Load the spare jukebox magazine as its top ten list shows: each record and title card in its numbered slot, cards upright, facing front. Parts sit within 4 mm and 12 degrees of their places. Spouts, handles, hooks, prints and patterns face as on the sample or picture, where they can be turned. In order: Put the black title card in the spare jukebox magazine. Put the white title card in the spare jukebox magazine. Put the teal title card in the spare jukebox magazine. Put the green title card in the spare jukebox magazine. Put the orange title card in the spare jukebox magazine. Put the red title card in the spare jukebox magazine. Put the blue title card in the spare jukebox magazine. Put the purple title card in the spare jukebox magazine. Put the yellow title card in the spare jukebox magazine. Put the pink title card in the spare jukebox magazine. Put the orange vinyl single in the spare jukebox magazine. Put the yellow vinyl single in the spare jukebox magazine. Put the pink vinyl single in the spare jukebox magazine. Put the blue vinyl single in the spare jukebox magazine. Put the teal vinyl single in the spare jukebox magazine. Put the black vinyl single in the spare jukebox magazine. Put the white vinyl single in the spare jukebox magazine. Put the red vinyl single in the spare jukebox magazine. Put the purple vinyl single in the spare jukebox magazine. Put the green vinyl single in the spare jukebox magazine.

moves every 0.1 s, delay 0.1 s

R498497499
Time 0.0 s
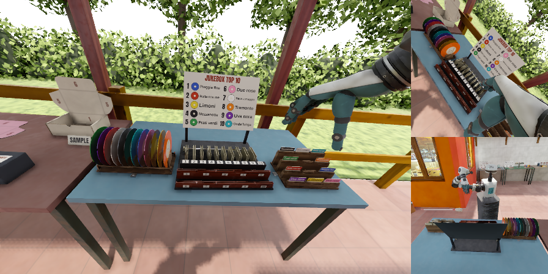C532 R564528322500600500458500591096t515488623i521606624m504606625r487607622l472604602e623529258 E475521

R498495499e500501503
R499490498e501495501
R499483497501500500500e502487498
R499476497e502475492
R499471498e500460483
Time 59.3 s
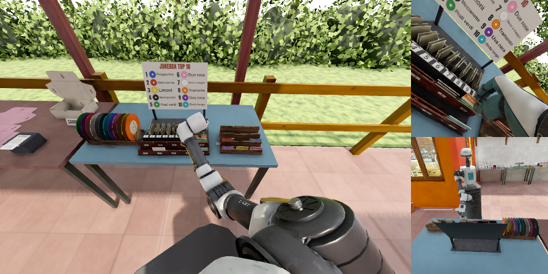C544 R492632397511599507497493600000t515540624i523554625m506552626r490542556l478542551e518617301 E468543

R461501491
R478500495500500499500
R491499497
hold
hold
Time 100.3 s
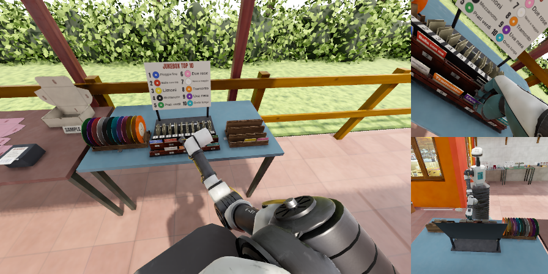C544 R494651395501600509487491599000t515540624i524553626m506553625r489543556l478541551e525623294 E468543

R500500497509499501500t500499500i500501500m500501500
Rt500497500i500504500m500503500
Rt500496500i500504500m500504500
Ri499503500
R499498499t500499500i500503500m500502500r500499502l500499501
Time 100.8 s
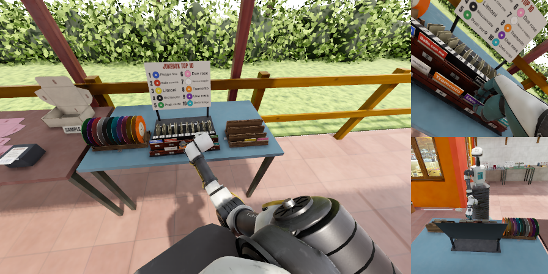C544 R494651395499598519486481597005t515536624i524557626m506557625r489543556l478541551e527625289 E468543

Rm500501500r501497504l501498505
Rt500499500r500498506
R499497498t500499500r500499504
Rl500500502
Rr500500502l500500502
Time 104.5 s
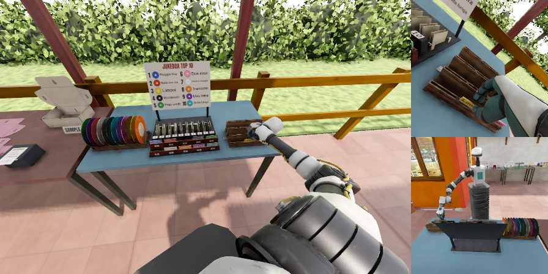C544 R575646408499600508489492599012t515533624i524560626m507561625r490540566l478539560e595591301 E468543

R499512500t500504500i500494500m500495500
R499507499
R499502499t500504501i500493500m500495500
Rt500504500i500494499m500494499
Rt500505500m500495500
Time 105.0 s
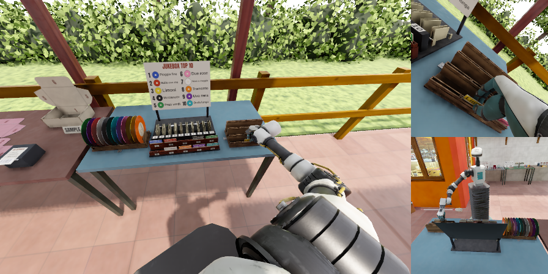C544 R575651408499600508489492599002t515537625i524554626m507555625r490540566l478539560e592595301 E468543

Rt500503500i499498500m500498500
Rt501506498i499497499m500499499l500500499
Rt501510496i498495498m499497498r500500497l501500497
R500495499t501512495i498493497m499495497
R500488499r500500497l501501497
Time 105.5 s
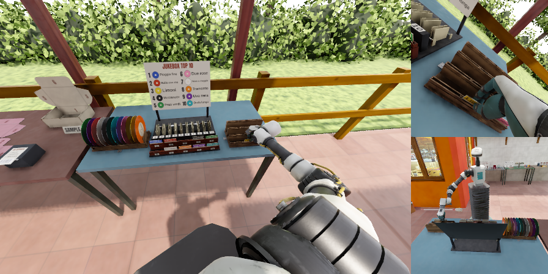C544 R575651408499600508489492599000t515539624i524552626m506553625r490540564l479539558e591595301 E468543

R499474499r500500497l501500497
R500459499l501500498
R489455498r500500497l500500498
R471464497500499499500
R452480496500499498500r500501497l500500498
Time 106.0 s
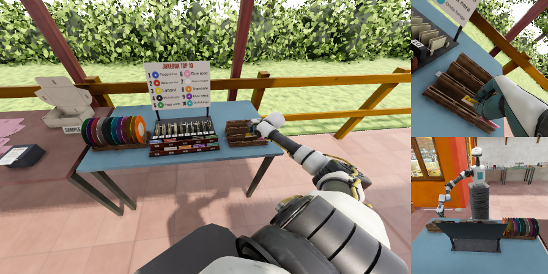C544 R572637408499600508489492599000t515539624i524552626m506552625r490540560l479540554e598585302 E468543

R442491496
R437497496500500498500r500501498l500501498
R436498496500500498500
R435498496500499497500
R436498496r500501499l500501499
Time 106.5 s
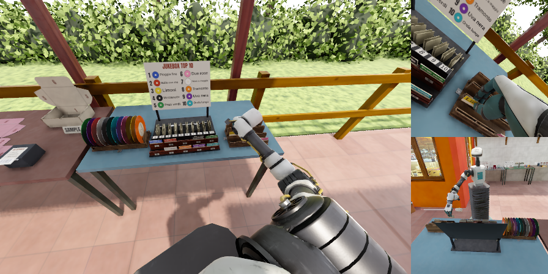C544 R545633406502600508488492599000t515539624i524552626m506552625r490541557l478541552e579603305 E468543

R436499496501499498500
R437499496501500498500
R436499495501500497500r499501499
R437498495
R437498495500499498500
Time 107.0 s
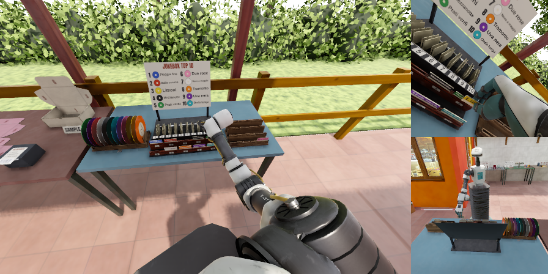C544 R515633405507599509487492599000t515539624i524552626m506552625r490542556l478541551e544616307 E468543

R437497496500499498500
R437496496501499497500
R436496495
R439500495501499498500
R443507496
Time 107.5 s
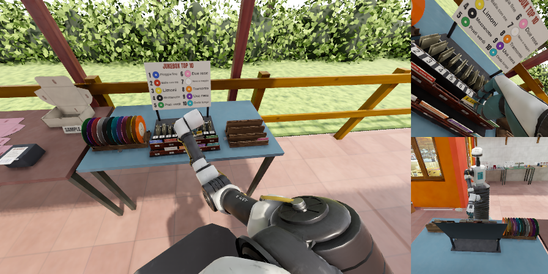C544 R485632403510599509485492599000t515539624i524552626m506552625r490543556l478541551e514613305 E468543

R457514497501500498500
R476519497501500499500
R493516498
hold
R501501499
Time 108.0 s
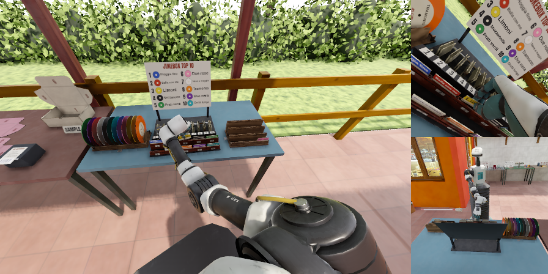C544 R471640402512599510484492598000t515539624i524552626m506552625r490543556l478541551e503609303 E468543

hold
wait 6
R500498499
hold
hold
R500499499500502501500
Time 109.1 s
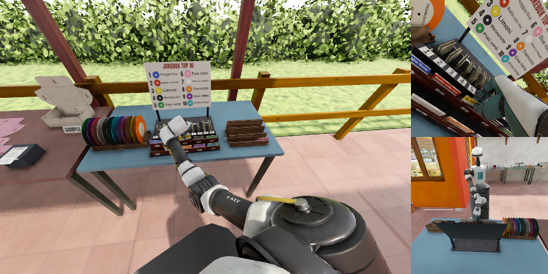C544 R471640402512599510484492598000t515539624i524552626m506552625r490543556l478541551e503609303 E468543

R501500500500503502500
R500502500500503502500
R499504500
R498504500500500502500t500510497m500494497
R497503499500500504500
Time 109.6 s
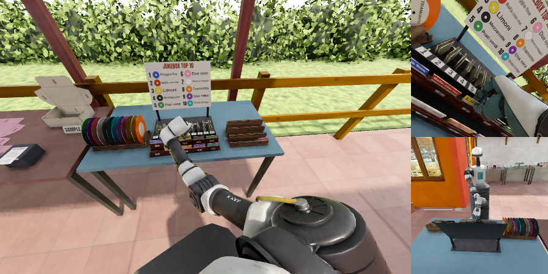C544 R471642403510599510488492599000t515539624i524552626m506552625r490543556l478541551e503609303 E468543

R501505499499500508500
R504507499498500511500
R505505499499500509500
hold
R500498498500500501500
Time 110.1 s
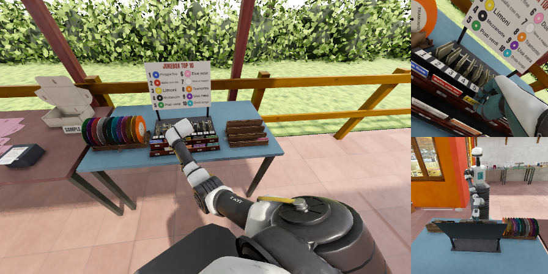C544 R471645403497600508489492599000t514539624i523551625m507552625r490543556l478541551e507612303 E468543

hold
hold
hold
R500499499t501506498i499497499m499497499
Rt499500500i500499500m500499500
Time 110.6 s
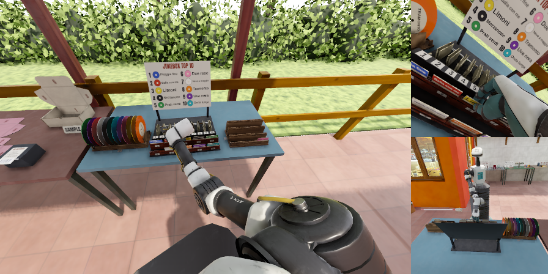C544 R471645403497600508489492599000t514539624i523551625m507552625r490543556l478541551e507612302 E468543

Rt500498500i500502500m500502500
R500500499t500496500i500506501m501504500
Rt500494500i500510501m500508500r500499502l500499501
Rt501496500i500507499r501497503l501497503
Ri500503499r500498506l501498505
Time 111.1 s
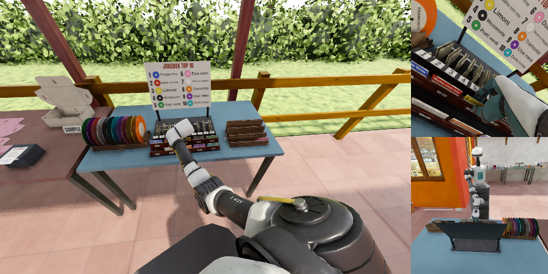C544 R471645403497600508489492599010t514534625i524559626m507558625r490542557l478541551e507612303 E468543

Rr500499504
Rr500500503
Rr500500502l500500502
R499493499r500500502
R499485499r500500502l500500502
R504478499r500500502
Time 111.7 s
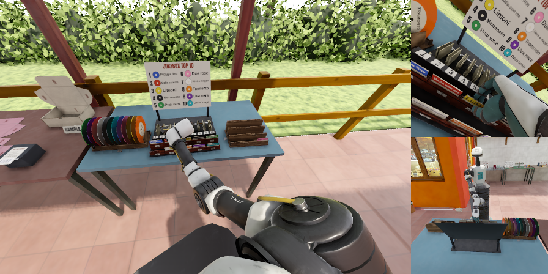C544 R471645403497600508489492599013t515533624i524560625m507561625r490540563l478539557e507612303 E468543

R512477499r500500502l501500502
R527482500r500500502
R543490501
R555496502
R559498503500500499500
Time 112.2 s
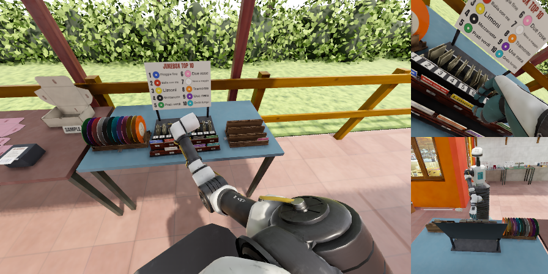C544 R480637404497600508489492599013t515533624i524560625m507561625r490540566l479539559e513613304 E468543

R559499503
R558499502
R557498502
R558498502
R558498502
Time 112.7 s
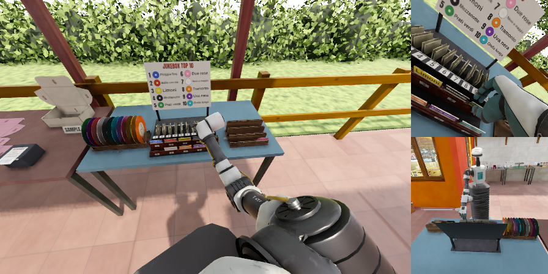C544 R508637405498600508489492599013t515533624i524560625m507561625r490540566l479539559e538617306 E468543

R559498502
R558498502
R558498502499500499500
R559498502
R558497503
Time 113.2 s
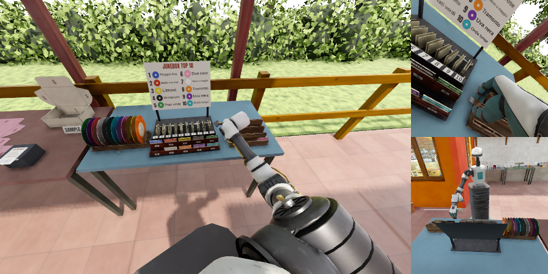C544 R536638407498600507489492599013t515533624i524560625m507561625r490540566l479539559e567610305 E468543

R559498503
R558498502
R558498502
R558497502
R558497503
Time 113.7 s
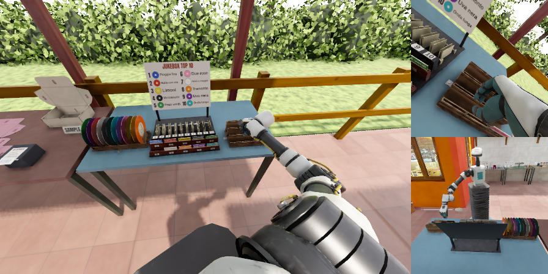C544 R565638409498600507489493599013t515533624i524560625m507561625r490540566l479539559e592593303 E468543

R558498502500500499500
R555502502
R548509501
R535515500
R517518499
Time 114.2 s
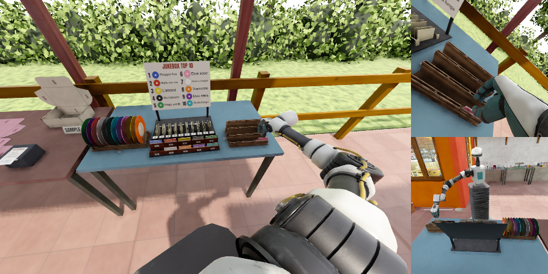C544 R592639411499600507489493599013t515533624i524560625m507561625r490540566l479539559e601578304 E468543

R503515499
R498507498
hold
hold
hold
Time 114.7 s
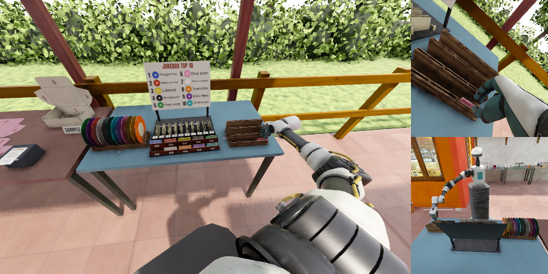C544 R596645411499600507489493599013t515533624i524560625m507561625r490540566l479539559e598583304 E468543

R499504499
R499509499501500499500
R499513498
R499510498t500505500i500495500m500495500
R499506498
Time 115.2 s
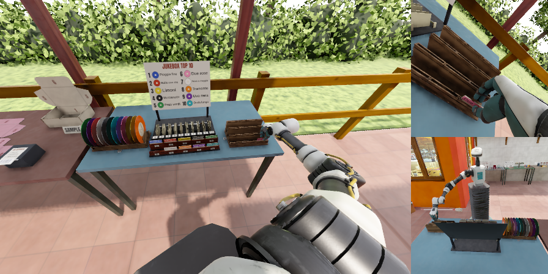C544 R596649411500600507488493599013t515533624i524560625m507561625r490540566l479539559e596586304 E468543

R499502499t500505500i500494500m500495500
Rt500505500i500494500m500495500
Rt500505500i500495500m500495500
Rt500503500
Rt500505498i499497499m499499499
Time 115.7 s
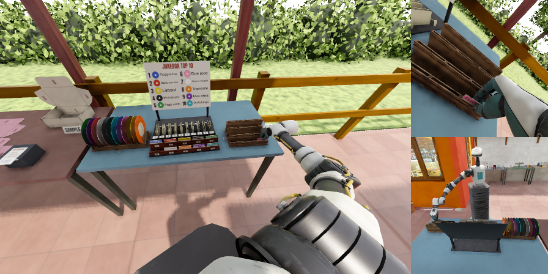C544 R596651411500600508488492599000t515539625i524553626m507553626r490540566l479539559e595588304 E468543

R499499498t501509496i499496498m499497498r500500498l500501498
Rt501513495i498494497m499496497r500500497l501500497
Rr500500497l501500497
R498498498m500495497r500500497l501500497
Rm500495498r500500497
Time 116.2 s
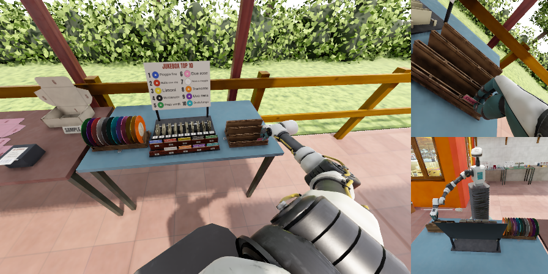C544 R596651411500600508488493599000t515540624i523552626m506553625r490540563l479539556e595588304 E468543

R498498498i499493498r500500497l500500498
Rr500500497l500500498
hold
Rr500501498l500501498
R499495498
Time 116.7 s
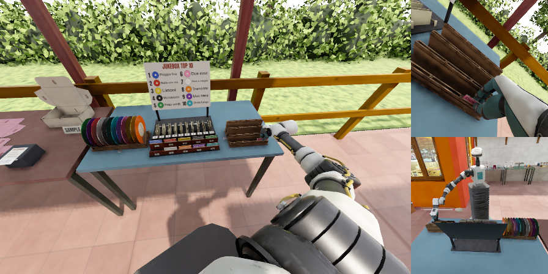C544 R596651411500600508489492599000t515540624i524552626m507553625r490540559l479540553e595588304 E468543

R499488498
R499475498r499501498l500501499
R500460499
R490455498
R472462496500501500500r500502499l500501499
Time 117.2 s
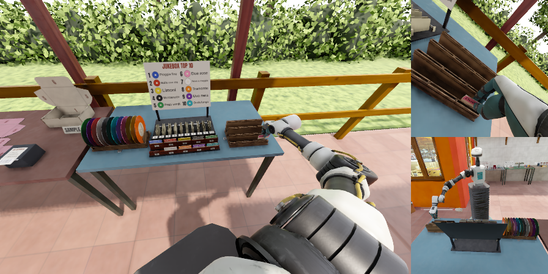C544 R596641411500600508489492599000t515540624i524552626m507553625r490541556l478541551e599581303 E468543

R454478493500503499500
R444490492500504498500
R439497492500504498500
R438498493500504499500
R437498493500504499500
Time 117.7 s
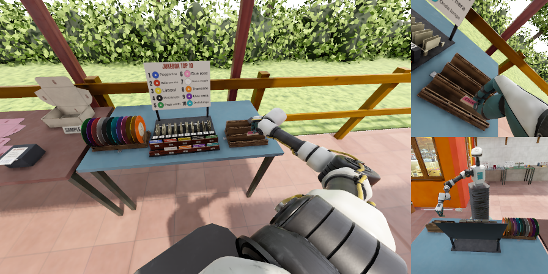C544 R573633408503600508493493599000t515540624i524552626m507553625r490543556l478542551e600580303 E468543

R437499493500504498500
R437499493500503498500
R437499493500503498500t503511496
R438499492500504498500
R438499492500504498500
